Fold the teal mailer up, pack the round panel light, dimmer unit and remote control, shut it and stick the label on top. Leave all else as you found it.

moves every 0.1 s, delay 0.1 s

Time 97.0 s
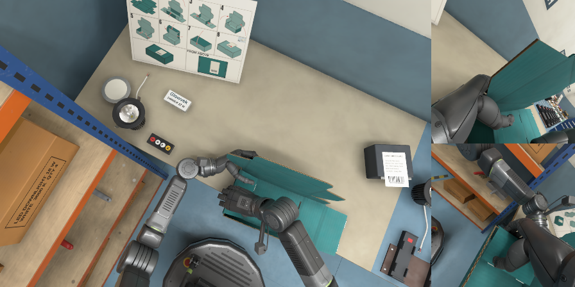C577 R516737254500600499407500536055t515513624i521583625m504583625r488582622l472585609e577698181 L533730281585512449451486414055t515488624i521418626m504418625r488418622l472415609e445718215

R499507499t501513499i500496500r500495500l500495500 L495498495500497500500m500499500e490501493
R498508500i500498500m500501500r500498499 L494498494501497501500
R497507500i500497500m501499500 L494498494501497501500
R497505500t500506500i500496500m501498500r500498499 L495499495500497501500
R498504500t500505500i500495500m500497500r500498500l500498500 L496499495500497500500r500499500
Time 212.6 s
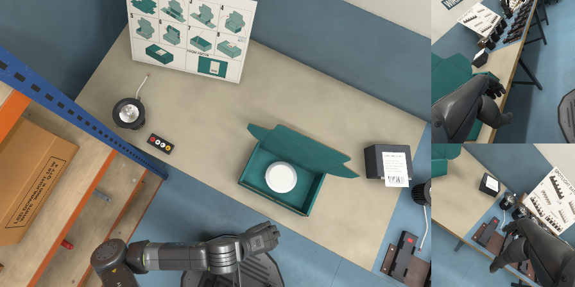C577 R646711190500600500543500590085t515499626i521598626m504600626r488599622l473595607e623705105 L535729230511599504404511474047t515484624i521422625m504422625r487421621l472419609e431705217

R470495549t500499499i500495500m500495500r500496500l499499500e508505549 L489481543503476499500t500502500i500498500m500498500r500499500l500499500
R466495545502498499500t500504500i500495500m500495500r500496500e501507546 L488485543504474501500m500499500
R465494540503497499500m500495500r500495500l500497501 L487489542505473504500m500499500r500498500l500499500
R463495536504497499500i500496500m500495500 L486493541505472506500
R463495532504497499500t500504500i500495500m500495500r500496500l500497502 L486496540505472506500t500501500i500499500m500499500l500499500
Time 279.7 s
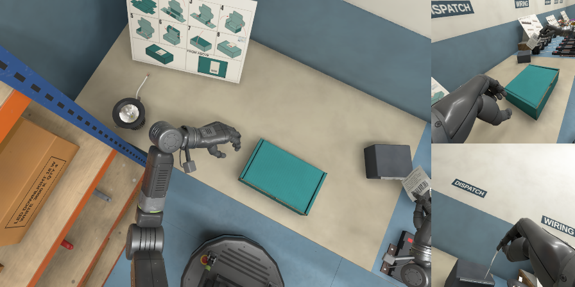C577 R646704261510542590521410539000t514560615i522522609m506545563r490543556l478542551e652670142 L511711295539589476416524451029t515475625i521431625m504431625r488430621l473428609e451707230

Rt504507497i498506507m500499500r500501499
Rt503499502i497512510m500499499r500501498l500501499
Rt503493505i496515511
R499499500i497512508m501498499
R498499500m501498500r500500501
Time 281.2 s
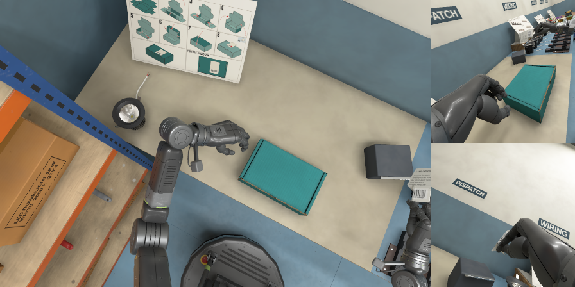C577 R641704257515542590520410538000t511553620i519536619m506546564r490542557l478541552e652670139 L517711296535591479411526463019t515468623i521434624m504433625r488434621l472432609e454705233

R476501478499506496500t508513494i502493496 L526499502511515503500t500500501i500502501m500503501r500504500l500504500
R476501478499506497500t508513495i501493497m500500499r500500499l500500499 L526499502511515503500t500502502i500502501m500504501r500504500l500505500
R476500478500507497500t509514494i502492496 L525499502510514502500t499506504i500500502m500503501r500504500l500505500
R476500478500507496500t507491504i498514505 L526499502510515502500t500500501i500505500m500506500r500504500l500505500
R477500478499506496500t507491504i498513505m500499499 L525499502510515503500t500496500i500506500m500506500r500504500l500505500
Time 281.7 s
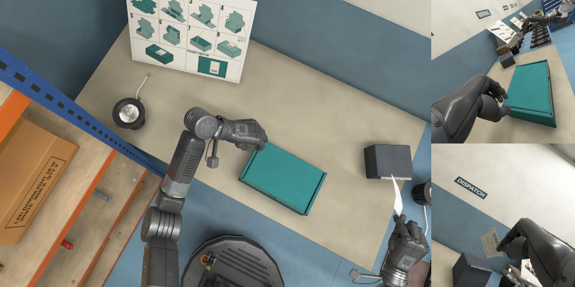C577 R630705246528542586519409538000t508552620i519538621m506545570r490541562l479540556e651673136 L529712298526596487404525491013t515466624i521438626m504439626r488440621l472438609e463701240

R478501480499505496500m500499502r500500502l500500502e497507501 L523500503510514503500t500494500i500506500m500506500r500505500l500505500
R480500482499505497500t509515493i502490495m500500498r499501499l500501499e496507503 L521500502509512502500i500506500m500506500r500505500l500505500
R487500489t507493503i498511504r500501498l500501498e497506503 L513499500505507501500t500495500i500506500m500506500r500505500l500505500
Rm500500499r500500499l500500499e499503501 L505498499502503500500t500495499i500504499m500502499r500504500
Rm500499503r500499503l501499502 Lt501485494i500509496m501505497
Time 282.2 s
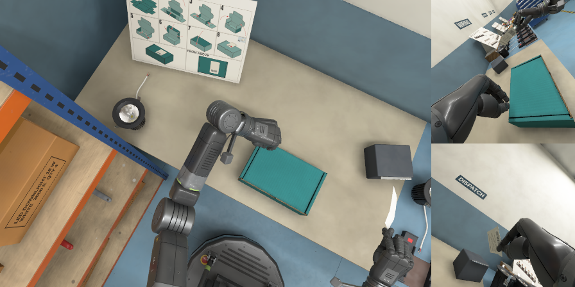C577 R621706237538541583517409538000t508550621i519539621m506545568r490542560l478541554e650677136 L540712299520598496403521516000t515460625i521447626m504448626r488447622l472446609e472696245

Rt509513495i502493496m500499502r500499502l501499502 Lt503471486i499517492m501508495
Rm500500498r500501498l500501499 Lt504468483i498519491m501509495
Ri502492496r500500497l500500498 Lt503478490i499515494m500506498
Rt508513494i501492496r500500497l500501498 Lt503488495i502510497m500503499
Rt509517492i502489494m500500497r500501497l500501498 L498499499t501498498i501505498m499501500
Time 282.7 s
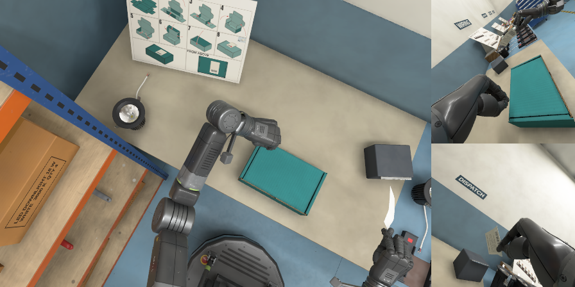C577 R621706237538541583517409538000t509551621i519537620m506545568r490541560l478540554e650677136 L540712299521598496404521516000t514454623i520447626m504450625r488449622l472447609e472696246

Rt507491504i498513505r500501498l500501498 Lt501501499i502503499m499500500
Rm500499500r500500501l500500501 L498499499t500501499
Rm500498504r500499505l501499504
Rt510523488i504482489m500499502r500500503l501499502
Rt509516493i502489494m501500497r499501498l500501498 Lt500498500m501500501
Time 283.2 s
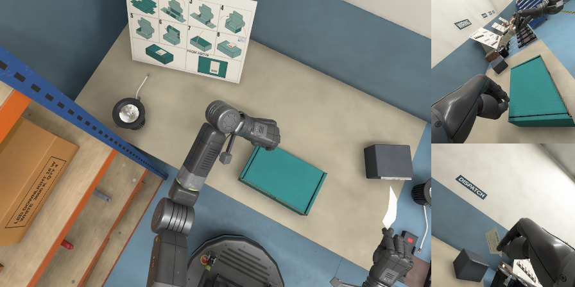C577 R621706237538541583517409538000t508550621i519539621m506544568r490541561l479540555e650677136 L540712299521598496404521516000t514458623i522448626m503450625r488449622l472447609e472696245

Rt508513495i501492496m501500497r500500497l500500498 Lm501500500
Rt506490504i497514506r500500498l500500499 L501499499 B500501500
Rm500499503r500499503l501499502 L502499498m500501499 B500502500
Rm500499504r500499505l501499504 L503499498 B500503500
Rm500499505r500499505l500499504 L503499497m500501500 B500505500
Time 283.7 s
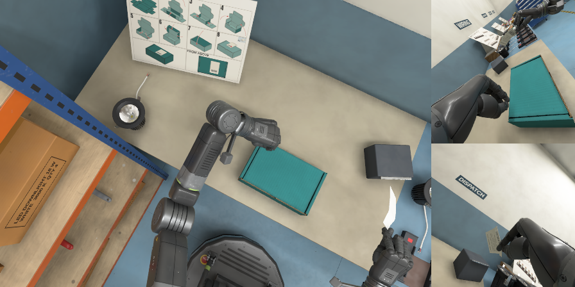C577 R620706237538541583517409538000t508550621i519540622m507544568r490541560l479540554e649677136 L540712299521598496404521516000t514458623i522448626m504450625r488449622l472447609e471696246

Rm500500505r500500504l500499503 L505499497t501497499i499503499 B500506500
Rl500500502 L505499496 B500507500
Rr500500502 L506499496 B500508501
L508498495 B500509501
Rm500500501l500500501 L510499495 B500510501
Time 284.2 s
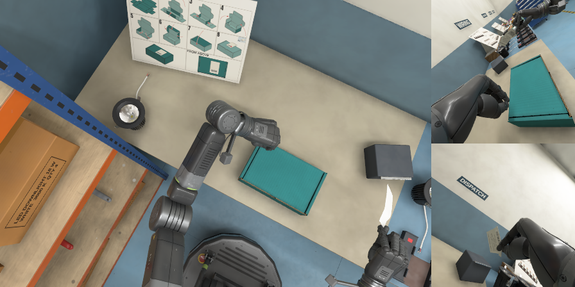C577 R617706239537541583517409538000t508549621i519540622m507544573r490540565l479539559e647677138 L540712299521598496404521516000t515457623i521448626m504450625r488449622l472447609e470696247

L511499494 B500511500
L511499494 B500511500
L511499493 B500512501
L512499493 B500513501
L513499493 B500515501
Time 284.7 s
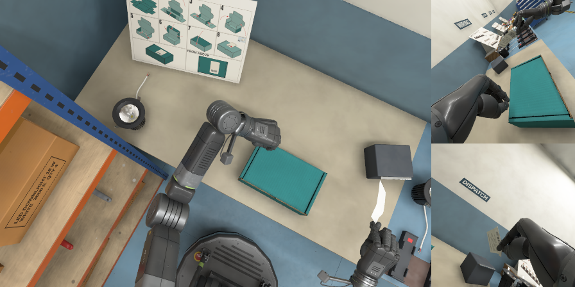C577 R612706241537541583517409538000t508549621i519540622m507544574r490540566l478539560e642677140 L540712299521598496403521516000t515457623i521448626m504450625r488449622l472447609e468697248

L514499493 B500515501
L515498492 B500516501
L515499491 B500516501
L516498491500501500500 B500517501
L516499492 B500517501
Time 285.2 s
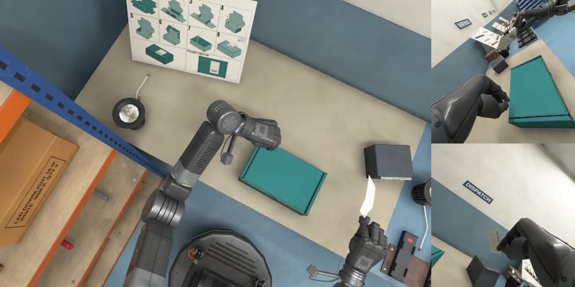C577 R604706245537541583517409538000t508549621i519540622m507544574r490540566l478539560e635677144 L540712299521598497403521515000t515457623i521448626m504450625r488449622l472447609e464698251

L516499492 B500517501
L516500491 B500518501
L517499490 B500518501
L517498491 B500518501
L517499491 B500518501
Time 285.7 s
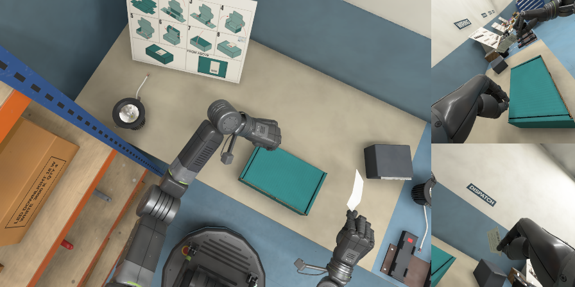C577 R597706249537541583517409538000t508549621i519540622m507544574r490540566l478539560e627677149 L540712299520598496403521516000t515457623i521448626m504450625r488449622l472447609e461698254

L517499491 B500518501
L517499491 B500518501
L517498491 B500518501
L517498491 B500518501
L516499491 B500518501
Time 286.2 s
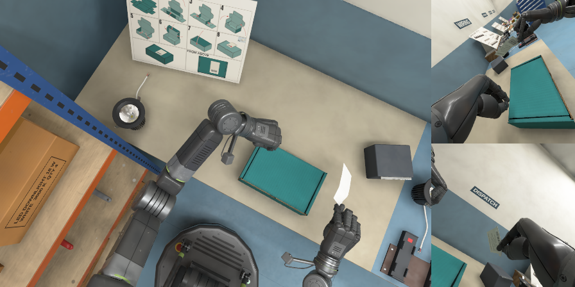C577 R588706253536541583517409538000t508549621i519540622m507544574r490540566l478539560e619677153 L541712299520598496403521516000t515457623i521448626m504450625r488449622l472447609e458698256

L515499492 B499517501
L516499491 B499517501
L514498492501501500500 B500516501
L514499492 B500515500
L514499494 B500515500
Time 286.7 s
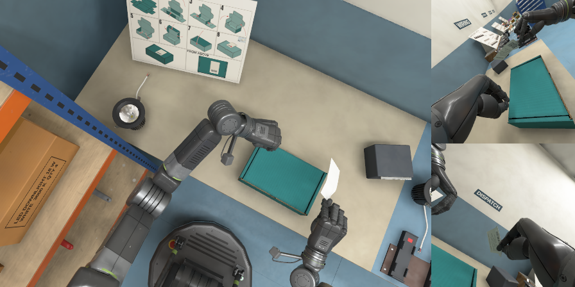C577 R579706258536541584517409538000t508549621i519540622m507544574r490540566l478539560e610677157 L540712298520598497403520516000t515457623i521448626m504450625r488449622l472447609e455698259

L513499493 B500514501
L512498493 B500513501
L511499494 B500512501
L511498493 B500512500
L509499494 B500511501
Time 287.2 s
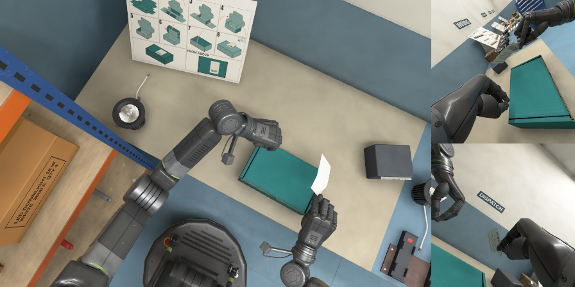C577 R573706260536541584517409538000t508549621i519540622m507544574r490540566l478539560e604677161 L541712298520598497403520516000t515457623i521448626m504450625r488449622l472447609e453697261

L508499495 B500510501
L507499496 B500509501
L507498496 B500507500
L505499496 B500506500
L504499497 B500505500
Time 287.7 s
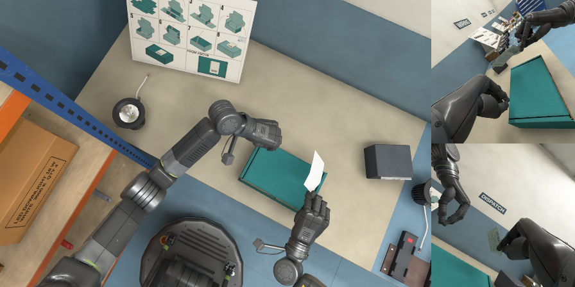C577 R568706263536541584516409538000t508549621i519540622m507544574r490540566l478539560e600677163 L541712298520598497403521516000t515457623i521448626m504450625r488449622l472447609e451696262

L503499498 B500505500
L502499499
B500502500
L500499498
hold
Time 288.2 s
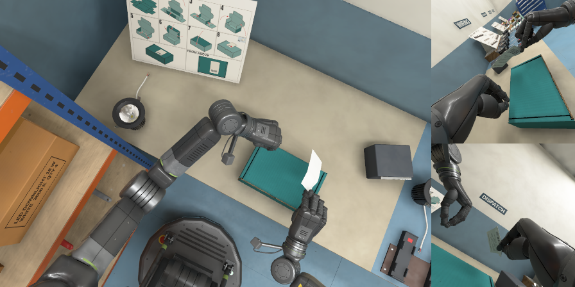C577 R567706264536541584517409538000t508549621i519540622m507544574r490540566l478539560e598677164 L541713299520598497403520516000t515457623i521448626m504450625r488449622l472447609e451696263

hold
hold
R497498502502503508500
R494498504503506517500
R492498506504508523500
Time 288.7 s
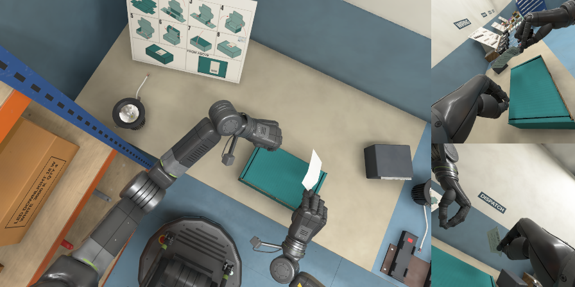C577 R567706264535543584524410536000t508549621i519540622m507544574r490540566l478539560e598678164 L541712298520598497403520516000t515457623i521448626m504450625r488449622l472447609e451696263

R493498506504509524500
R493498506505509525500e490514516
R493497506505509525500e490513516
R493497506505509524500e489513515
R493498505504509524500e489514513
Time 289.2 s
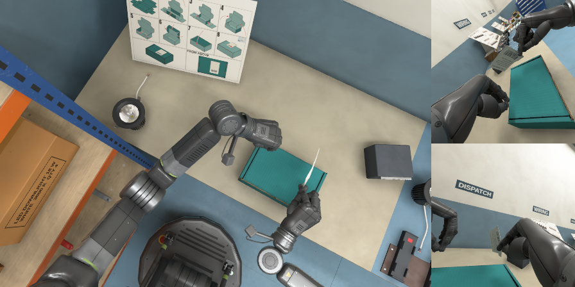C577 R563706267528549582564426523000t507549621i518540622m507544574r490540566l478539560e593685171 L541712298520598497403520516000t515457623i521448626m504450625r488449622l472447609e451696263

R493498505505510524500e488514513 Li500502499
R494498505507510524500e487514512 Lt500498499
R494498505508510523500e486514511
R494499504509510523500e485517509
R494499504509510522500e481523505
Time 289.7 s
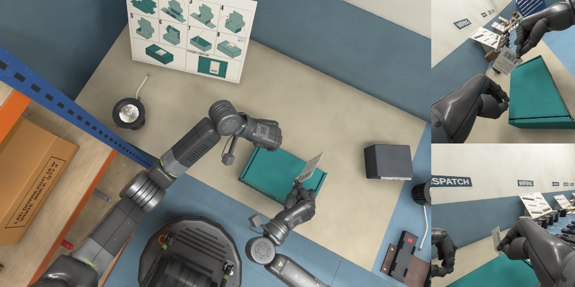C577 R560705270520550584591458503000t507549621i518540622m507544574r490540566l478539560e587692177 L541712298520598497403520516000t515458623i522448625m504450625r488449622l472447609e451696263

R495499504510511521500e474530500
R495498503511511521500e468534497
R495498502512512520500e464534496
R495499502512512520500e460533497 Lt501497500
R496499503512512520500e456531498 Li499503500
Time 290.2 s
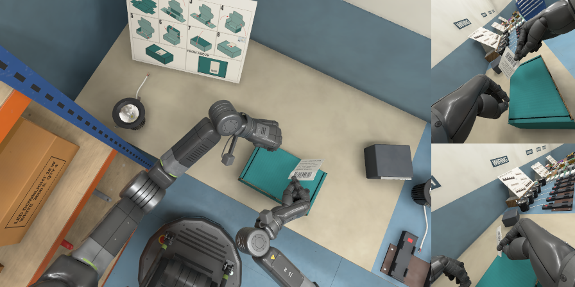C577 R558705272519542589598492483000t508549621i518541622m507544574r490540566l478539560e574706177 L541712298520598497403520516000t515458623i522448625m504450625r488449622l472447609e451696263

R496499503512512520500e453530499
R495499503512512520500e451526501
R495499503512511520500e448522502
R496498502511510518500e455515503 Li500503499
R497498501507507511500
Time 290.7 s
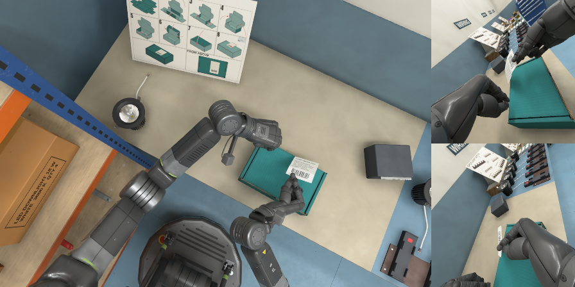C577 R557705274525530592587535465000t507549621i518541622m507544574r490540566l478539560e550720177 L541712298520598497403520516000t515458624i521448626m504450625r488449622l472447609e451696263

R498499500503503504500
hold
hold
hold
hold
hold
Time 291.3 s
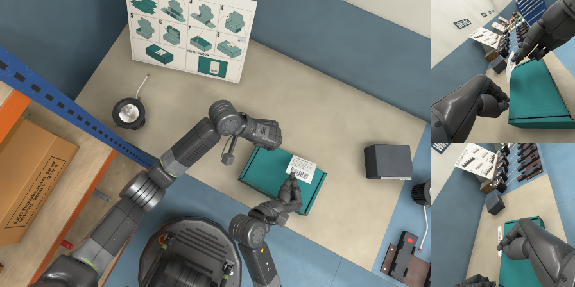C577 R556705274527528592583542463000t507549621i518541622m507544574r490540566l478539560e543722178 L541712298520598497403521516000t515458624i521448626m504450625r488449622l472447609e451696263

hold
hold
hold
hold
hold
hold
hold
Lt500497499
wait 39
R497508495501498503500
R495517492502496505500 L501499498e497498504
R494521489501496506500 L508502495e498497504
R495519490500498506500 L515506491e504497501
R495517491498499505500 L521510488e511498496
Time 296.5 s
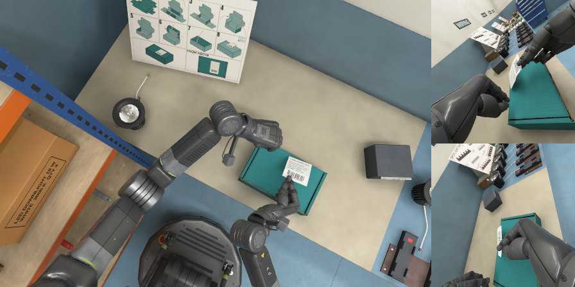C577 R555710272522528593582546467000t507549621i518541622m507544574r490540566l478539560e543723172 L542713298520598497403520516000t514458624i521448626m504450625r488449622l472447609e450695264

R496514493498500504500 L523511487e512497496
R496513493497501503500 L524510486e511494498
R496512493497501503500 L522510487500500499500e509493501
R496512494496501502500 L520509488e508492502
R496512494496500502500 L518508490e508492502
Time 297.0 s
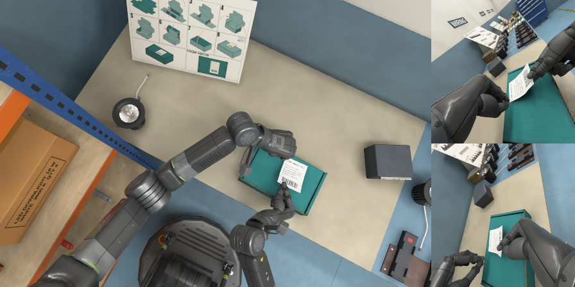C577 R553718269520533592578551465000t507549621i518541622m507544574r490540566l478539560e541724167 L553718292520598497403520516000t514458624i521448626m504450625r488449622l472447609e455692263

R496511494496500502500 L516506491e508492502
R497510494496500502500 L514506492e507492502
L509504494e504495502
R498501498
R498499499
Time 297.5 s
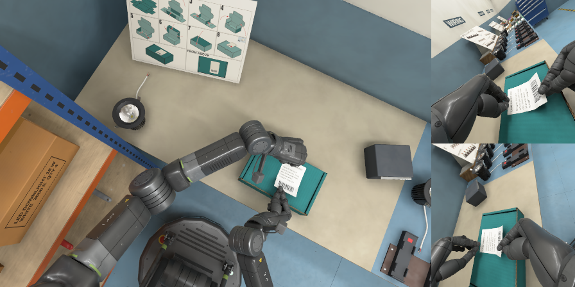C577 R552724266519539590577551461000t507549621i518541622m507544574r490540566l478539560e540725166 L561722288520598497403521516000t514458624i521448626m504450625r488449622l472447609e459689264

hold
hold
hold
hold
hold
R498498500 L498498500
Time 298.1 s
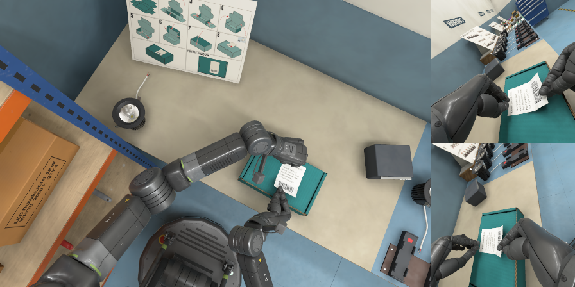C577 R552724266519540590577551461000t507549621i518541622m507544574r490540566l478539560e540725166 L561722288521598497404521516000t514458624i521448626m504450625r488449622l472447609e459689264

hold
hold
hold
hold
hold
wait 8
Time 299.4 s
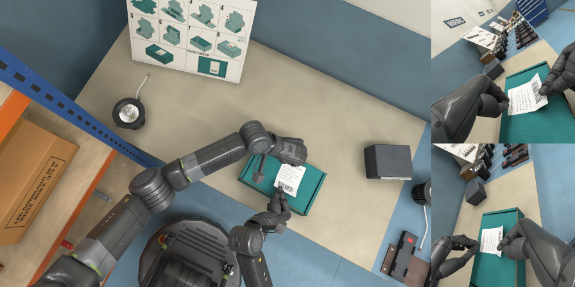C577 R551724266519540590577551461000t507549621i518541622m507544574r490540566l478539560e540725166 L561722288521598497404521516000t514458624i521448626m504450625r488449622l472447609e458689264

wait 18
L503503493e501499500
L506508488e501499500
L506511488e501499500
L503512492
L501511495e500501500
L500511496e499500501
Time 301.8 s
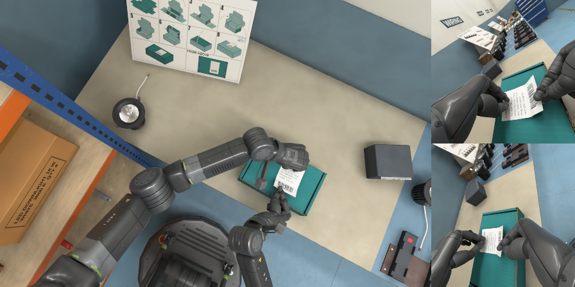C577 R551724266519540590577551461000t507549621i518541622m507544574r490540566l478539560e540725166 L563726284521598497404521516000t514458624i521448626m504450625r488449622l472447609e459689264

Lt502491497i499506498m500503499
Lt504477488i499514493m501507496
Lt506465478i498522488m501511493
Lt506464477i497522488
Lt506467479
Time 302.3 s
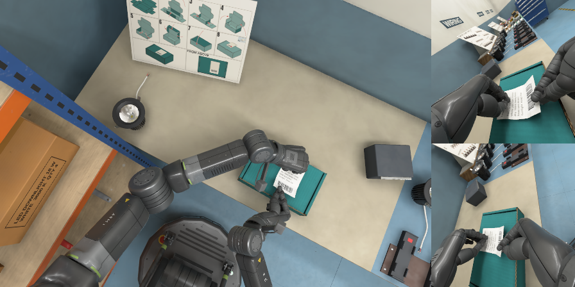C577 R551724266519539590577551461000t507549621i518541622m507544574r490540566l478539560e540725166 L564727283522598497404522516000t514454622i523450626m504451625r488449622l472447609e459688264

R500499500499497498500t508494503 L497506501t507470481m503508496
R501499500497492494500 Lm503509496
R501498500495487491500e508499490 Lt507471481i497522489
R501498500494485489500
R501498500493484488500 Lt505469480
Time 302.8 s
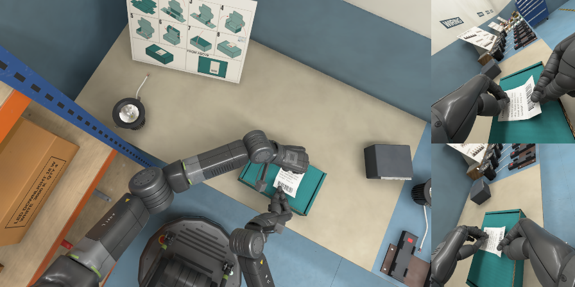C577 R551723266513542590583544467000t507548621i518541622m507544574r490540566l478539560e543724164 L564728283522598497404522516000t515450621i522449625m507451624r488449621l472447609e458688264

R501498501493484488500 Lt504472482i497521489m497509496
R501498501493484489500 Lt502479487i497516492m497506498
R501498501494484489500 Lt502487492i499511495m498504499
R501498502493484489500 Lt502499498i501505499m501500502
R502498502493485490500t508492503i498512504 Lt500505500i501501500m500498502
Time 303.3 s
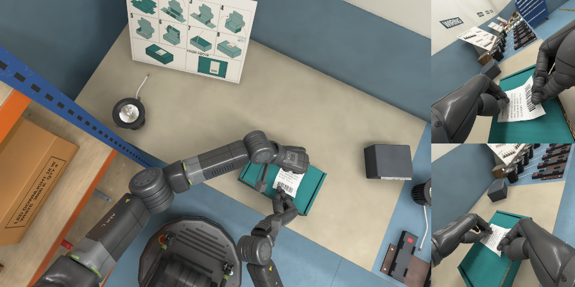C577 R551723266498551586596524488000t507548622i518541622m507544574r490540566l478539560e553721160 L564728283522598497404522516000t513448620i522450625m503452623r488449621l472447609e458688264

R503498502492485491500t508491503i498513504 Lt499507501i499498501
R503499502492485491500t508486503i497521505 Li499499500m500497502
R503498503492485491500t509491503i497516504e527485500 Lt499504501
R503498502492485491500t511484503i496525503 Lt499504501m499497503
R504498502492485491500t512489504i496522504 Li501498501
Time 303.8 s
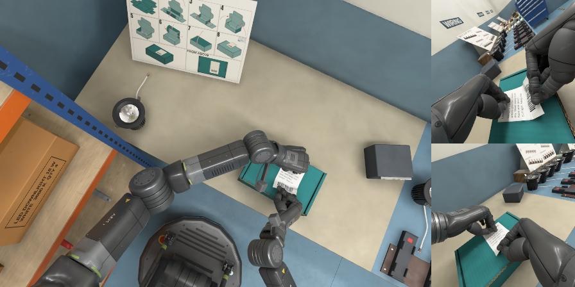C577 R552723267486563576599507512000t507545621i518541622m507544574r490540566l478539560e564716159 L564728283522598497404522516000t514453620i523450626m503452624r488449621l472447609e458688264

R503499502492486492500t514482503i496532502
R500499502494488494500t512481502i497525498 Lt498504500m499495503
Rt508480501i499512498 Lt498504500
Rt505481501i499503500
Rt498506499i502494501l500500499
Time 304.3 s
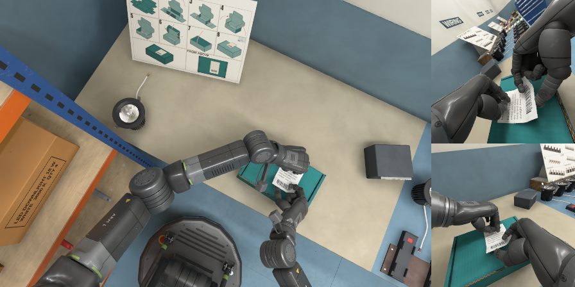C577 R554723267480573565595498532014t520530624i514575623m507544574r490540566l478539560e573709159 L564728283522598497404522516000t514454619i524449626m503453623r488449621l472447609e458688264

Rt497525492i503478496m500500497r500500497l500500498
Rt498542483i505465488l501500497
Rt501535483i504469487r500500497
R500500501t501516493i499485494m500500497r500500497l501501497
Rt504502501i492499500m500500497r500500497 Lm498494504
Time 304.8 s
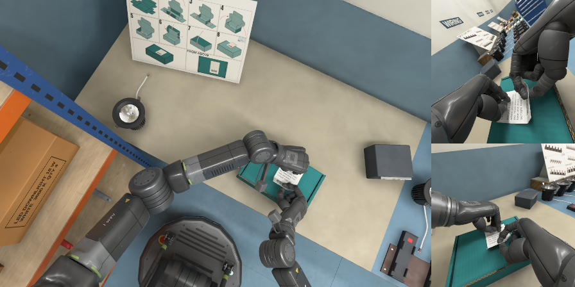C577 R553723267479573565595498532000t516549617i524555621m507544571r490540563l479539557e573710159 L564728283522598497404522516000t514455619i524449626m503453623r488449621l472447609e458688264

Rt507496504i494504502m500500497l500500498
Rt511495503i497505502m500500497r500500497l500500498 Lt498504501
Rt508490504i497511502m500500497l500500498
R498499501t506490504i498509502m500500497r500501497l500501498
R497498502500499499500t504490504i499507501m500501498r499501499
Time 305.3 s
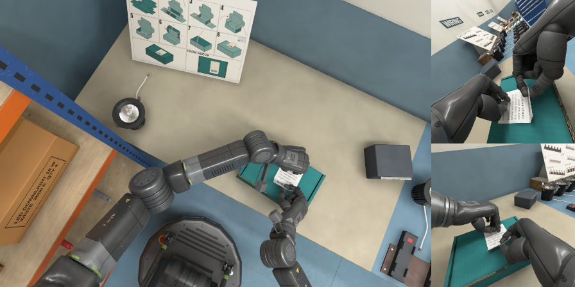C577 R554724267479573565595498532000t513548619i516561623m507544567r491540559l479540553e573710159 L564728283522598497404522516000t514455619i524449626m503454623r488449621l472447609e458688264

R497498501501495493500t501492503i500504501m500501500r499502500l500501500 Li499500500
R496498501501491486500t500480504i499499501m499500509r500499508l500498507
R496498500501488482500t501478504i500498501m500498508r500499508
R496497501501488480500t502477503m500498505e512490497
R497497500502487480500t503484501i500498500m500500502
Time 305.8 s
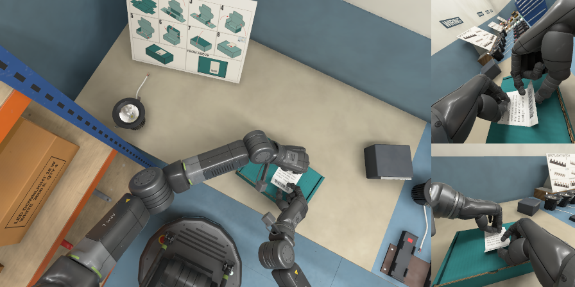C577 R553724267485575564590484541008t513533624i515568625m506543571r490540564l478539558e575708158 L564728283522598497404522516000t514456619i523449626m503454623r488449621l472447609e458688264

R496497500502487479500t505487501m500501502
R495498499501487480500 Lt499503500
R495497498501487480500t505494500 Li500501500
R496497498501487480500t505497500
R498498499501487479500t501504499i500499499
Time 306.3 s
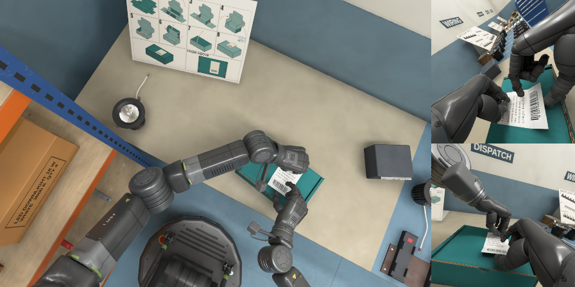C577 R553723267498577564568455557021t516518625i515566625m507543574r490540566l478539559e580703156 L564728283522598497404522516000t514456619i523449626m503454623r488449621l472447609e458688264

R499500500501488480500t499514498i501492498m500500499r500500499l501501499
R499500500501489482500t498507500i500501500m499500500r500500501l501500500
R499500499500493489500t498504500e508492498
R499499500500497496500t499502500i500499500r500500501
Rt500512497i501488497m500500497r500500497l500501498
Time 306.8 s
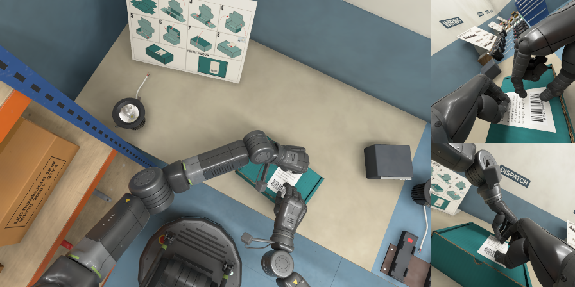C577 R553723266509575565540437567013t516526624i515564625m506544574r490540566l479539559e584699153 L564728283522598497404522516000t514457619i523450626m503454623r488449621l472447609e458688264

Rt500502500i500499500m501500500r500500499l500501500
Rt499498501i499505501m500500501
R497501495502498498500t499494502m500500502r500500502l500500501
R492502485504495494500r500500501 Li500501500
R487504475506491489500
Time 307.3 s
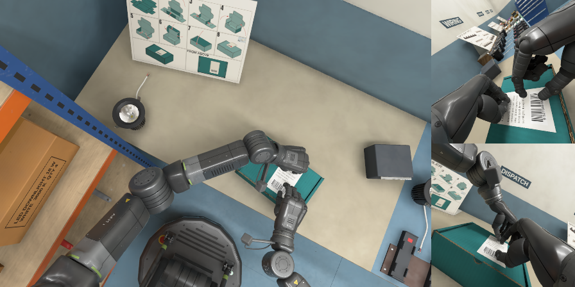C577 R553723266509575565539437567009t515529624i515563625m506544574r490540565l479540559e585699153 L564728283522598497404522516000t514457619i523450626m503454623r488449621l472447609e458688264

R485505469508489487500
R485511470508489487500e501492473
R488520476507491489500
R493526487505494492500 Li499501499
R498527497 Lt498501501i499502499
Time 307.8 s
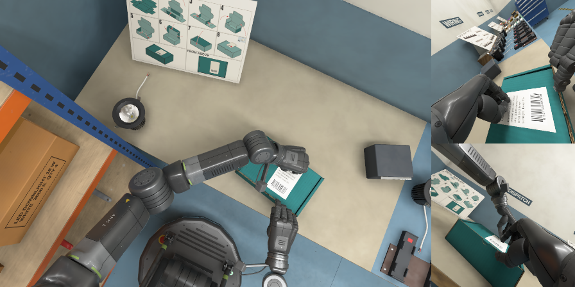C577 R547727253512564576514423563012t515528625i515566625m506544574r490540566l479540559e585696140 L564728283522598497404522516000t514457619i523450626m503454623r488449621l472447609e458688264

R502523504
R504518506
R503511505
R502505503
hold
